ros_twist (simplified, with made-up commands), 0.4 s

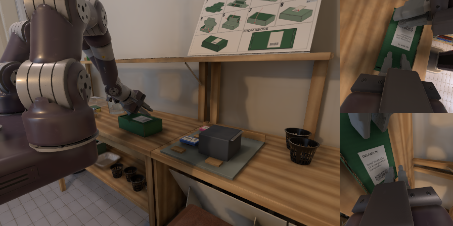R 520 61 895, 76 -4 -64, 64 -2 77, 14. L 506 168 884, 10 -60 -79, -99 -10 -5, 25. Base. Camera -79 -604 1134, 72 64 -27, 66 -75 -3

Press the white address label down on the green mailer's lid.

right_twist: {linear: {x: 0.009, y: -0.001, z: -0.034}, angular: {x: 0.01, y: 0.01, z: -0.01}}
right_gripper: {position: 0.014}
left_twist: {linear: {x: -0.002, y: 0.001, z: -0.029}, angular: {x: 0.00, y: 0.00, z: 0.00}}
left_gripper: {position: 0.025}
cmd_vel: {linear: {x: 0.000, y: 0.000}, angular: {z: 0.000}}
